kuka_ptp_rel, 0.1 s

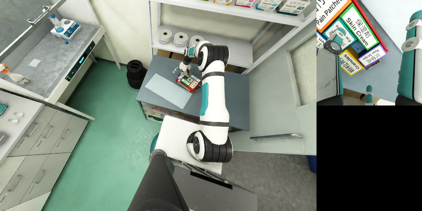R joints -15 65 69 1 47 -51, 691 175 86, -2 1 -100, 42 91 0, 158, tips 0 -89 147, 111 -36 131, 53 73 147, -53 73 147, -113 -37 129. Torso joints 861. Base. Camera -3 205 931, 34 11 -93, 30 -95 0

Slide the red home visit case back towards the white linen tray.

PTP_REL {A1 0.11, A2 0.11, A3 -0.16, A4 -0.03, A5 0.08, A6 -0.08}
